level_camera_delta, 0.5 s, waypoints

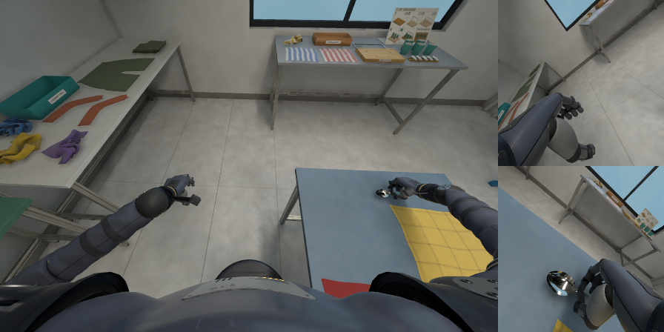R 658 699 347, 0 100 0, 8 0 100, 0, tips 18 37 105, 19 52 107, 7 44 64, -10 41 58, -22 41 52. L -235 592 293, 0 100 9, 0 9 -100, 63, tips 14 -8 124, 21 -86 125, 4 -86 125, -12 -86 122, -27 -88 109. Base. Head 0 54. Camera 716, 0 81 58, 100 0 0

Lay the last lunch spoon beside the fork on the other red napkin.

R500481500t501503498i501497498m500500502r499501502l501499502 L500500500500500500501t500500500i500500500m500500500r500500500l500501500 B500500500 E500500
